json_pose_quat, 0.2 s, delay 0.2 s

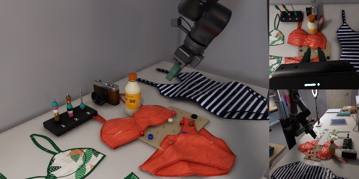R 595 -293 200, 48 14 -87, 27 -96 0, 24. Base. Camera 77 274 526, 70 -55 -45, -62 -78 -1
{"arm": {"position": [0.595, -0.293, 0.200], "rotation": [0.037, -0.956, -0.133, -0.257], "gripper": 0.024}, "base": [0.000, 0.000, 0.000]}

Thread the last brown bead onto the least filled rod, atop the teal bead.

{"arm": {"position": [0.544, -0.334, 0.137], "rotation": [0.037, -0.957, -0.126, -0.257]}}
